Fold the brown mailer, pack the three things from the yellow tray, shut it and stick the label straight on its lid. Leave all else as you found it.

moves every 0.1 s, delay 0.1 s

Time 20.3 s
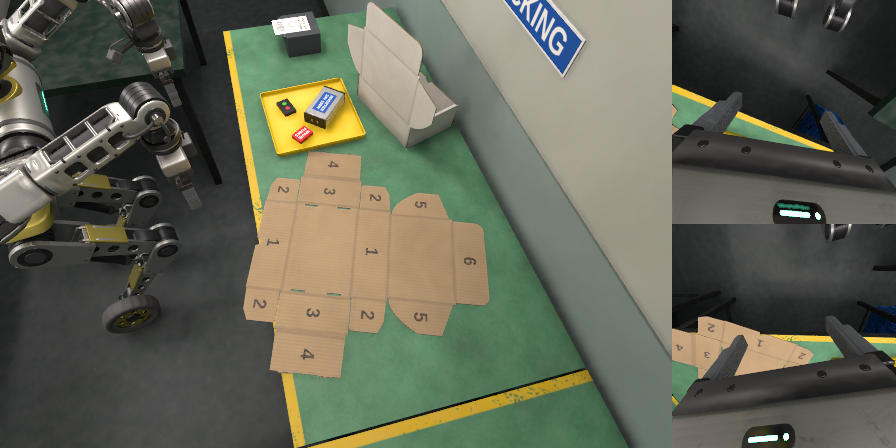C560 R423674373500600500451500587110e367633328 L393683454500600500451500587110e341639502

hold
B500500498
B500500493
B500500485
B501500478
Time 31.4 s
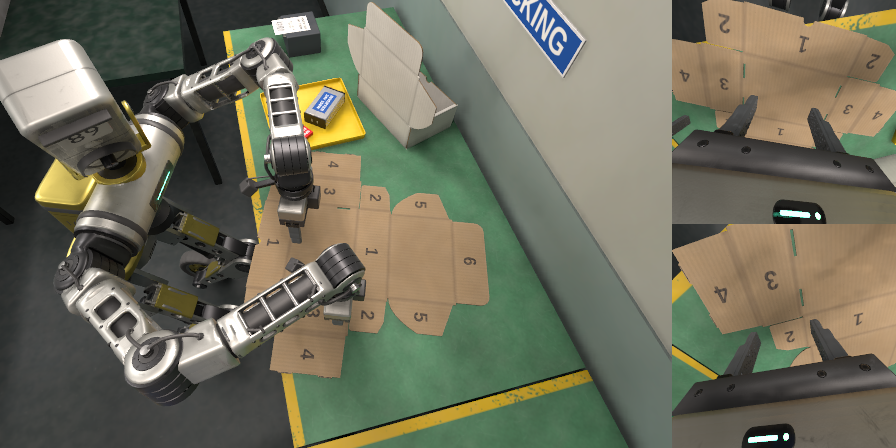C560 R506700316501600509510491599070e441650276 L484686359500600498511502599061e465640426

R529518483e515511516 L529513552497500500500
R510506494 L530514552498500500500
L530514550498499500500e496513538
L533515547498499500500e496512531
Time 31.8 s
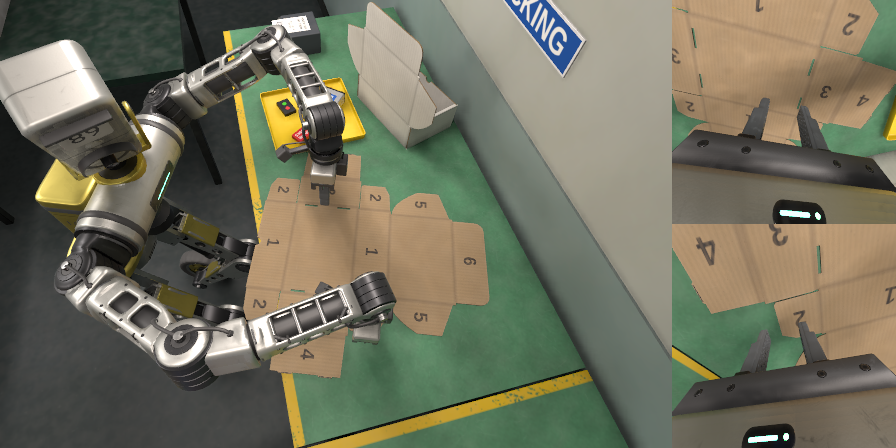C560 R516707310501600510510490599040e447656282 L497692382499600493510507599040e466648447

L539519540
L545524533
L549527525500500500500
L547527518
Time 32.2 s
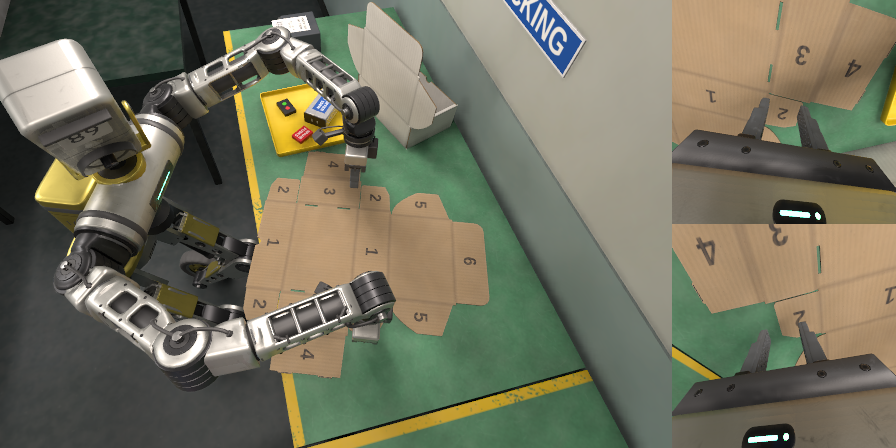C560 R516707310501600509510491599040e447656282 L515701398499600491510509599040e466654456

L529517509
L510505502
L501499499
hold
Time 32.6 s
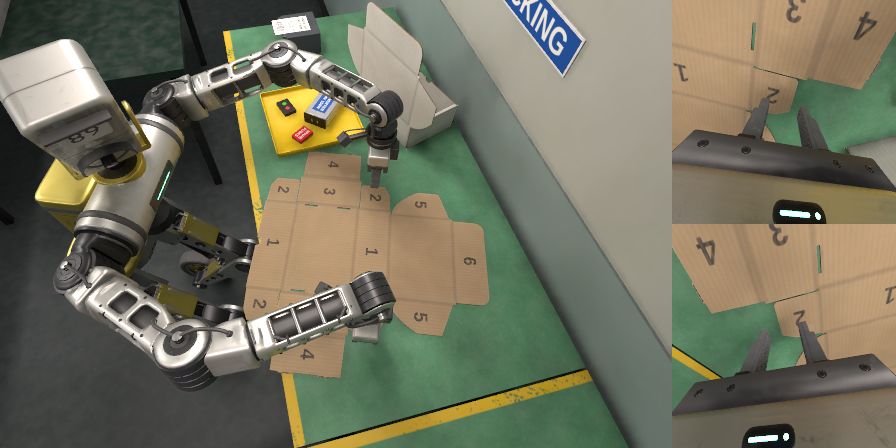C560 R516707310501600509510491599040e447656282 L525707402499600491510509599040e469659451

hold
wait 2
L500499499
hold
hold
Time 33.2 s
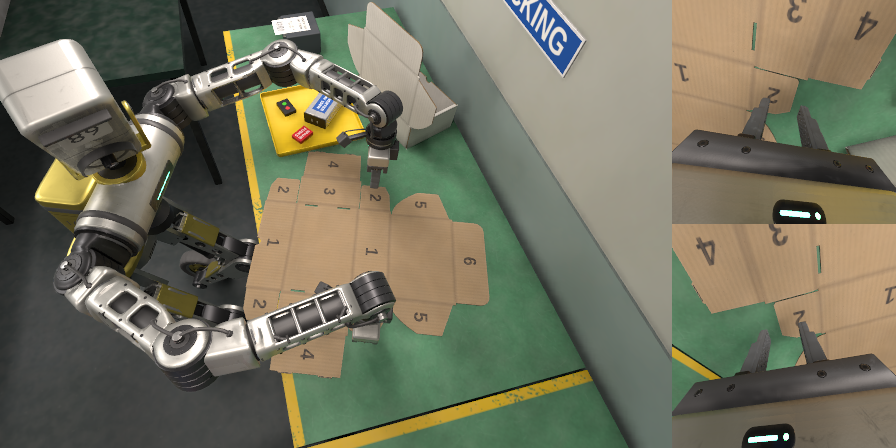C560 R516707310501600509510491599040e447656282 L525707402499600491510509599040e469659451

hold
R500510502 L499520501
R500519503 L498536502
R501524503 L499528502
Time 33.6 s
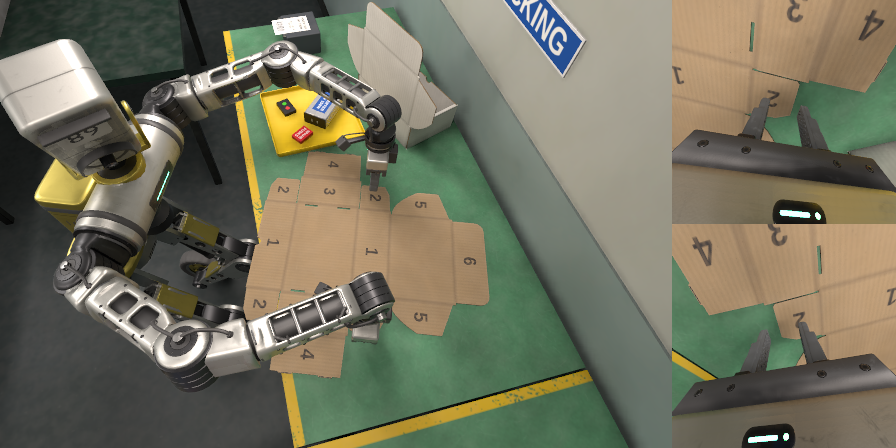C560 R516709311501600509510490599040e447656282 L525712402499600492510508599040e469660452

R500522503 L500509500
R500517504 L500505499
R500512504 L500508497
R500507505 L499506495
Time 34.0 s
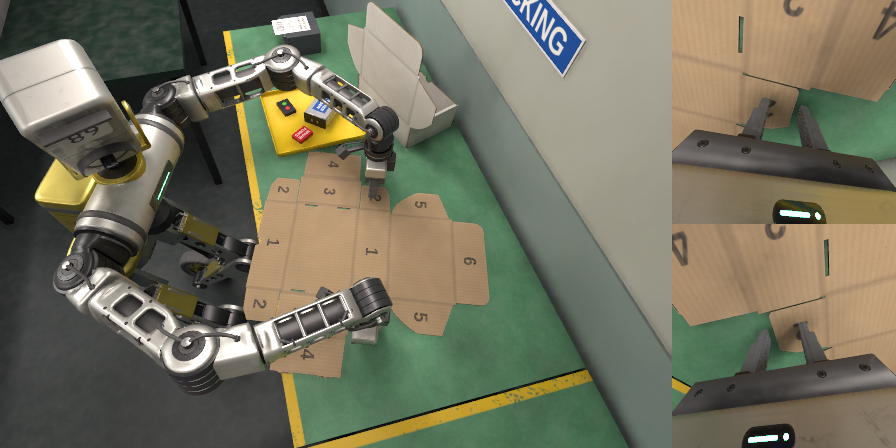C560 R516718312501600509510491599040e448661281 L525718402499600491510509599040e470664453

R501502505 L499502494
R501501507500499500500 L500501493
R501501508 L500500494
R501499507 L500499494
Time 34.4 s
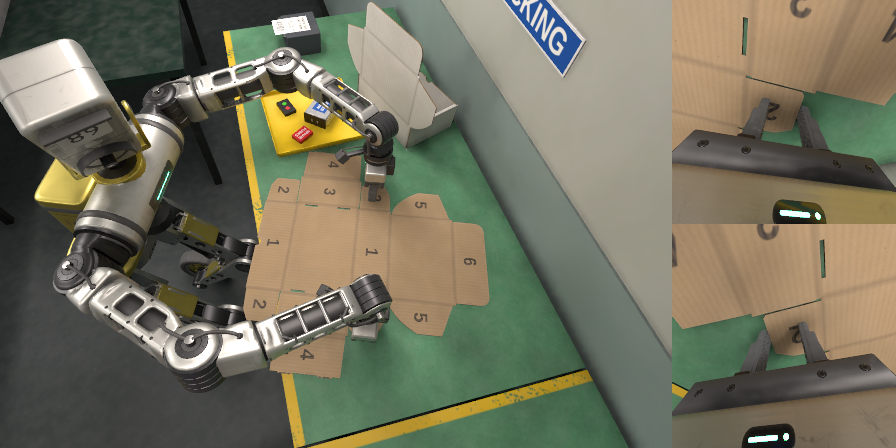C560 R516719313501600508510492599041e449661282 L525719400499600492509508599041e470665452

R501497505 L500497492
R505497493 L504497481
R508497483 L507497471
R506497488 L505496475
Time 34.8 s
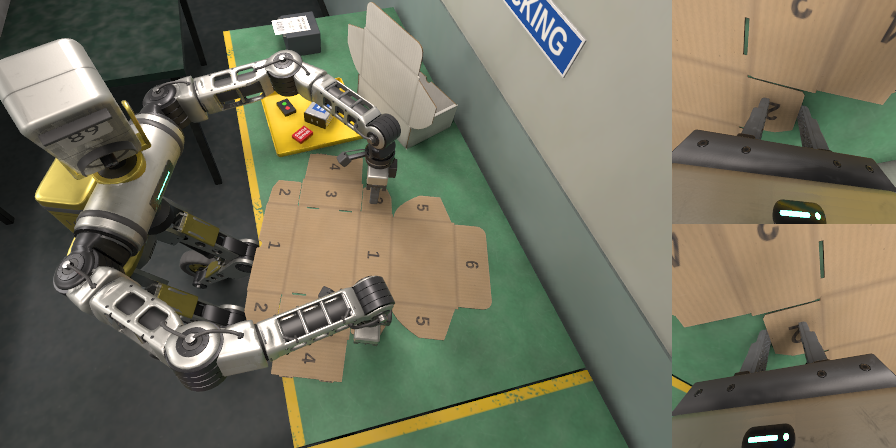C560 R518718310501600507510493599041e449661282 L526718397499600493509507599041e471664449

R503493500 L501493486
R501488508e501491505 L499488491
R501484510e501490506 L498484490
R501482513 L498482487e499489492
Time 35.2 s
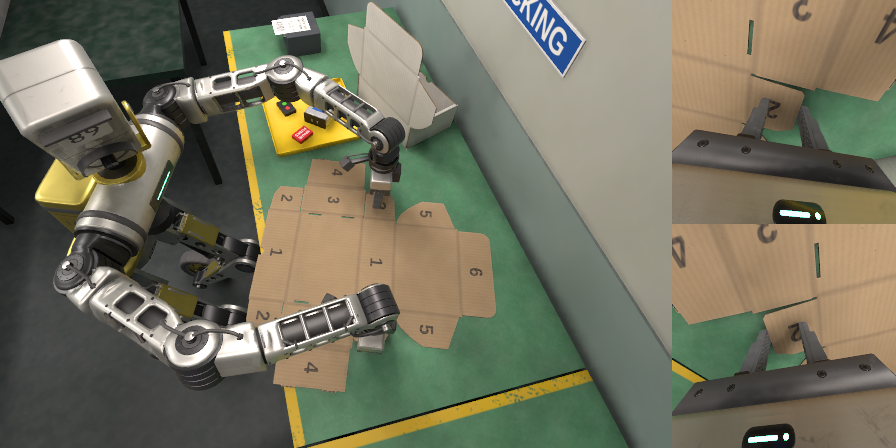C560 R519715307501600507510493599041e449660283 L527715393499600494509506599041e472664443

R501482516 L498482484
R501483519504499500500 L498482481496501501500
R502484522506499500500 L497484478493501501500
R502487525508500500500 L497487476492500501500
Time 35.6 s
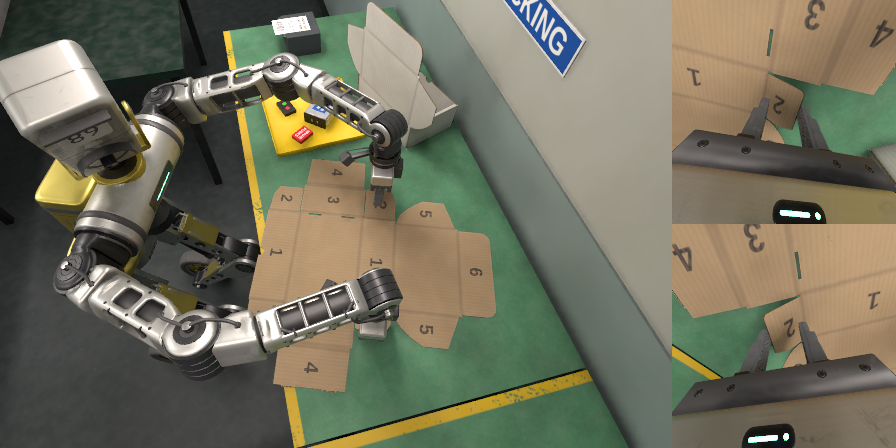C560 R519706312501600509510491599041e450657286 L527706388499600491509509599041e472659439

R502490526509500499500 L497490474491500501500
R502495528511499499500 L497494472489501502500
R502498530512499500500 L497498470488501502500
R502504529513500500500 L497504471488500502500
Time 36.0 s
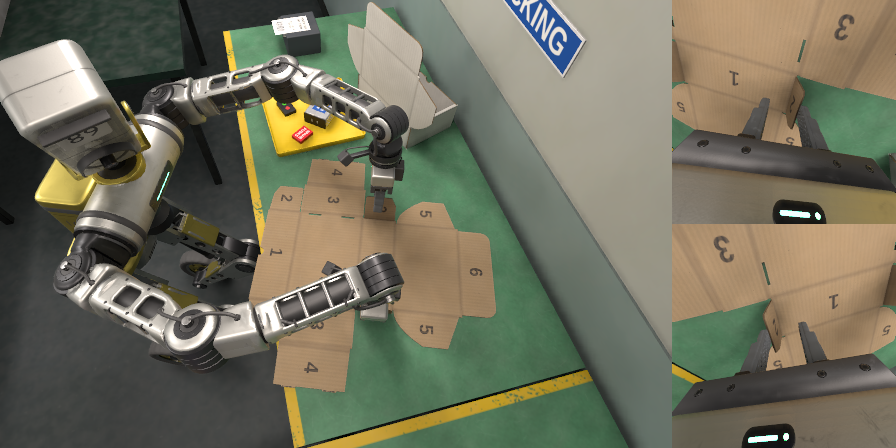C560 R520700322504598521509479597040e451655288 L526700378498598479509521597040e472658435

R502509527513500500500 L497509472487500502500
R502515524513500500500e500511495 L497515475488500502500
R502520521511500500500 L498520479489500502500
R501525514506500501500 L499525486494500502500
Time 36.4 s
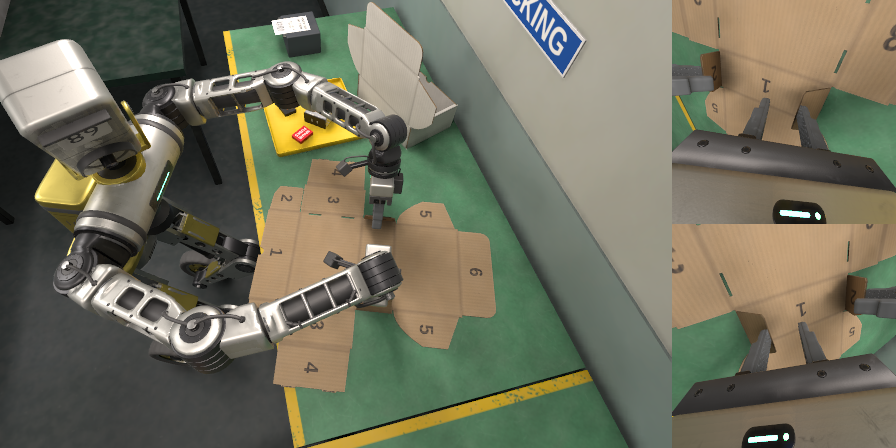C560 R522701334505592539509460591039e452659288 L524701366497592461509539592039e472661434

R501527510 L500526490497500501500
R501522507 L499522493
R500521503 L499522497
R500514501 L500515499
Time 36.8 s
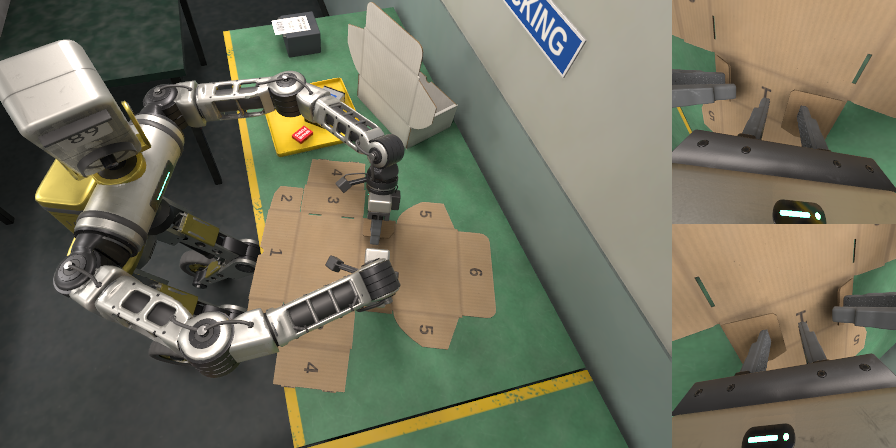C560 R522712338504591542509458590040e453664288 L524712362496591458509542590040e473668435

R500505499
hold
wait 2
R500498498 L501498502501500500500
R500481491499500500500 L502481509502500500500
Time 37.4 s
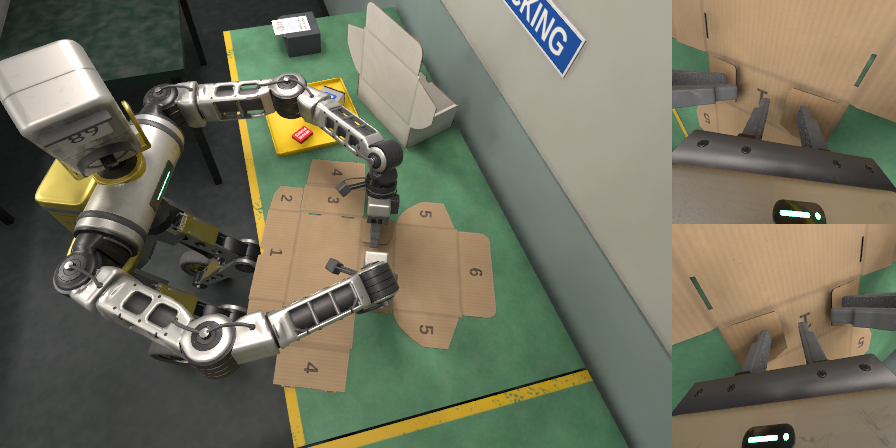C560 R522714338504591542509458590040e453666287 L524714362496590458509543590040e474669435

R499462483496500500500 L502462516504500500500
R497454475490500501500e496471506 L502454525510500499500
R494461469485500502500e495469508 L500461532515500498500
R481477468487500501500 L487477536513500499500
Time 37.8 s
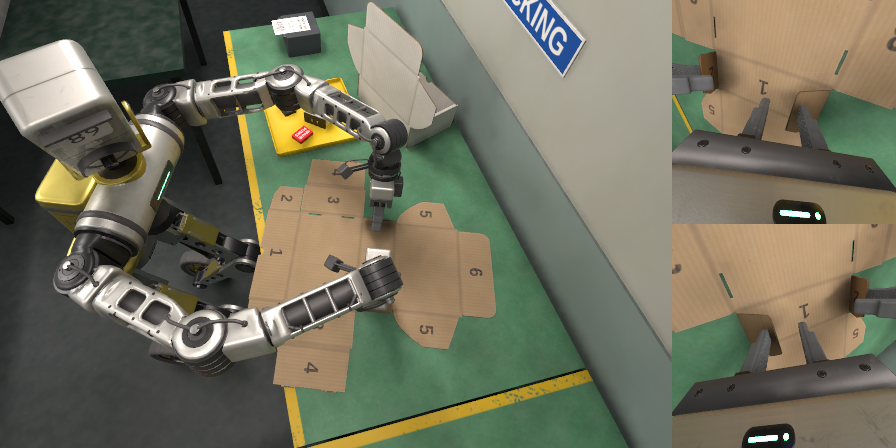C560 R521701331504594535509465593040e452658288 L525701369496594465509535593040e472661434

R467493469491500501500 L473493537509500499500
R457502471493500501500 L463501536507500499500e487491551
R451505475494500501500 L456505534506500500500e484494550
R447509481495500501500 L451509528505500501500e483498545
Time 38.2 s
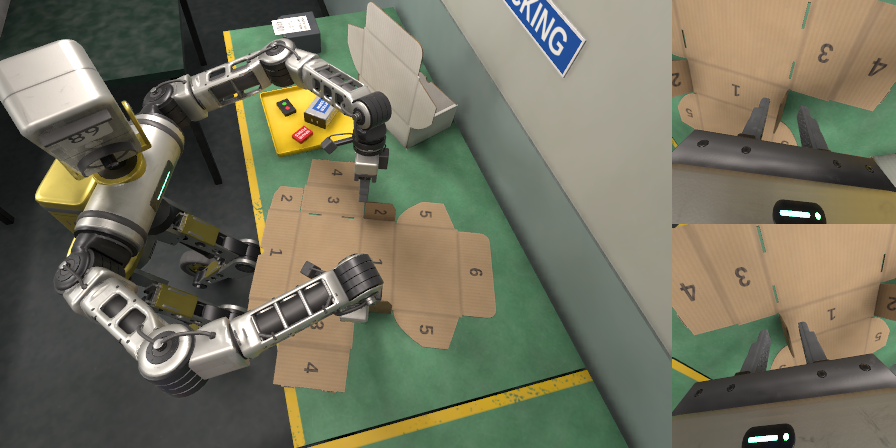C560 R508695318502598520510480597040e442652277 L515695385499598480509520598040e468654449

R446513489496500501500 L449513521504500500500e483500539
R445515493497499501500 L447516517503500500500e483502534
R445516495497500501500 L446516515503500501500e484503529
R445516496497500501500 L446516514503500501500e484503526
